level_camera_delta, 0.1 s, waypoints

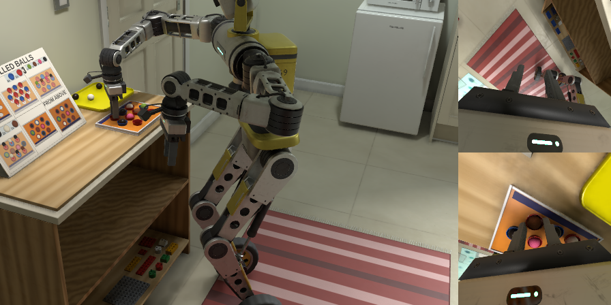R -388 802 1757, 0 100 0, -36 0 93, 34. L -136 698 1252, -10 99 -3, -29 0 96, 42. Base. Camera 851, 2 48 88, 100 -4 0

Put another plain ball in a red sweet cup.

R495482511 L501500500500498501500 B500500500
